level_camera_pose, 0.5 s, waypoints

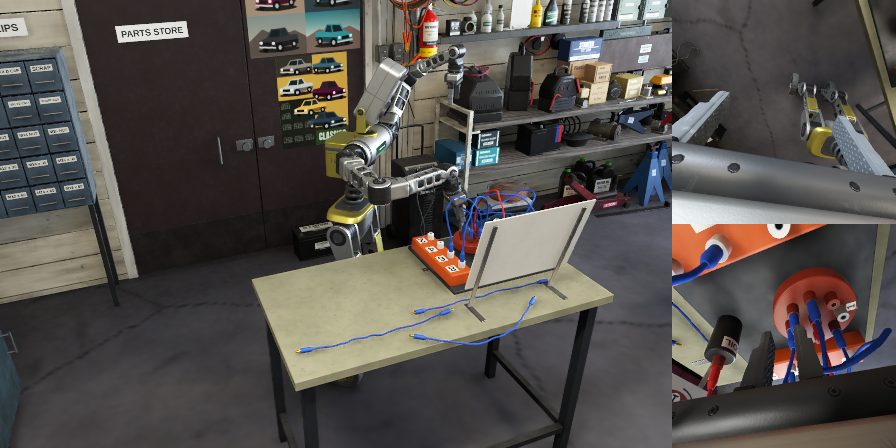R 455 957 1909, 31 95 5, -23 3 97, 22. L 513 631 2465, 0 100 0, -42 0 -91, 110. Base. Camera 1151, -2 45 89, 100 4 0
R614739727531595505477503597022 L628658866500600500458500409110 B500500500

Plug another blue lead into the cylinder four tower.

R631746730537592515463500593022
